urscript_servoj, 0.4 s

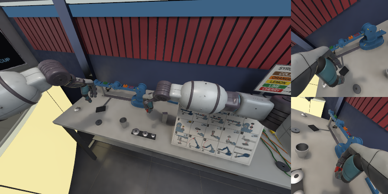R joints 97 38 -88 113 50 -63 52, 678 12 972, -1 0 -100, 87 50 -1, 15, tips 21 37 153, 30 72 155, 6 74 154. L joints 72 73 -46 119 59 -74 43, 658 381 1079, -1 0 -100, -100 -1 1, 30, tips 21 -32 153, 30 -83 155, 5 -83 155. Torso joints 500. Base. Head 3 39. Camera 188 5 1480, 78 4 -63, 5 -100 0
servoj([1.6881, 0.6707, -1.5363, 1.9659, 0.8798, -1.0943, 0.8992]) # right
rq_move(222) # right
set_thumb([0.021, 0.037, 0.153]) # right
set_index([0.030, 0.072, 0.155]) # right
set_middle([0.006, 0.074, 0.154]) # right
servoj([1.2486, 1.2741, -0.8047, 2.0808, 1.0361, -1.2833, 0.7541]) # left
rq_move(190) # left
set_thumb([0.021, -0.032, 0.153]) # left
set_index([0.030, -0.083, 0.155]) # left
set_middle([0.005, -0.083, 0.155]) # left
set_torso([0.500])
set_base([0.000, 0.000, 0.0000])
set_head([0.0531, 0.6807])

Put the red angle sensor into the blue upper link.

servoj([1.7667, 0.4999, -1.4871, 1.7881, 0.8970, -1.2580, 1.0567]) # right
rq_move(254) # right
set_thumb([0.022, 0.052, 0.149]) # right
set_index([0.030, 0.061, 0.151]) # right
set_middle([0.006, 0.070, 0.153]) # right
servoj([1.2485, 1.2753, -0.8037, 2.0814, 1.0374, -1.2815, 0.7542]) # left
set_thumb([0.022, -0.032, 0.154]) # left
set_base([0.000, 0.000, 0.0001])
